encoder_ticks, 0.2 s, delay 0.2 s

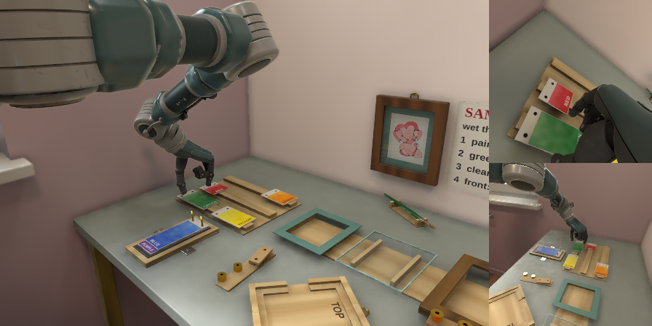R joints 87 45 -119 85 -127 72 -61, 600 -315 56, 0 2 -100, 46 -89 -2, 38, tips 15 10 125, 15 83 126, 6 44 74, -9 41 66, -21 39 59. Torso joints 740. Base. Camera -308 -279 449, 92 -17 -35, -19 -98 -4
3041,2556,695,3012,608,2870,1353,38,15,10,125,15,83,126,6,44,74,-9,41,66,-21,39,59,740,0,0,2048

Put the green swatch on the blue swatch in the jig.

3029,2563,683,3014,570,2818,1319,38,15,10,125,15,83,126,6,44,73,-9,41,66,-21,39,59,740,0,0,2048
